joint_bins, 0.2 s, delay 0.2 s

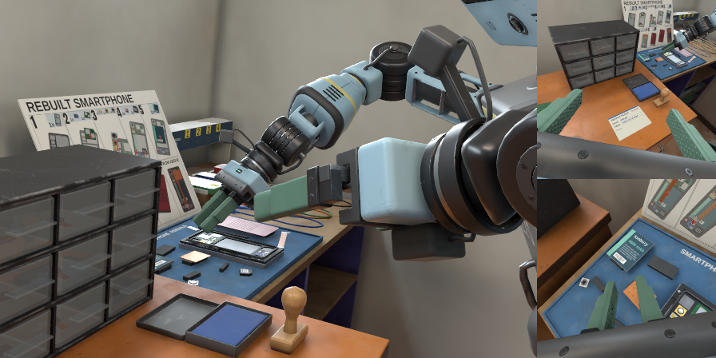R joints 137 34 -128 101 -113 22 47, 628 -109 85, 55 45 -71, 64 -77 0, 25. L joints 21 56 59 119 -67 91 -32, 371 445 290, 64 -64 -42, -74 -66 -13, 110. Torso joints 399. Base. Camera 340 923 419, 17 -96 -22, -97 -20 10

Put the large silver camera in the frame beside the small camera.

113 135 153 120 172 143 57 58 129 130 129 127 130 128 129 255 125 128 128 128
